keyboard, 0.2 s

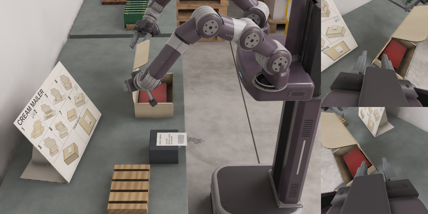R -134 906 1748, -39 59 -71, -87 2 50, 46. L -142 905 1408, -37 59 72, 88 -1 47, 45. Base. Camera 1103, -2 58 81, 100 3 0

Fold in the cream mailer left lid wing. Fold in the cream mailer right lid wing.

R> d3 f4 s8 L> d4 f4 w9
